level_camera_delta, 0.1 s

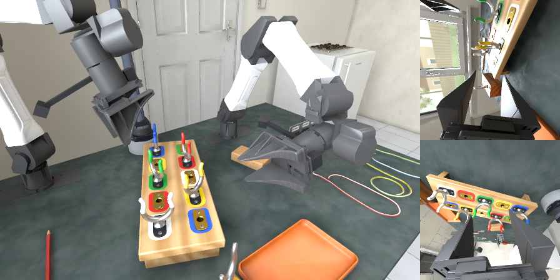R -190 249 468, 35 93 4, -58 18 79, 75. L 79 300 430, -84 33 -44, 32 94 9, 55. Camera 1191, 0 48 88, 100 -1 0

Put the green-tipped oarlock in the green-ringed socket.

R477498505499500493499 L504492501499500500520
